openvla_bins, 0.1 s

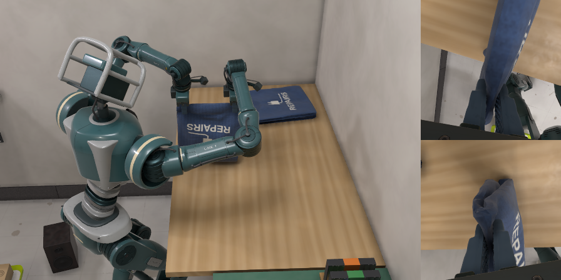R 96 -125 1813, 2 64 77, 3 77 -64, 8. L -101 -121 1815, 3 64 77, 3 77 -64, 11. Base. Camera 2079, -3 -80 -60

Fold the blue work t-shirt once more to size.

124 120 121 132 131 130 15 124 118 124 132 132 130 20 128 128 128
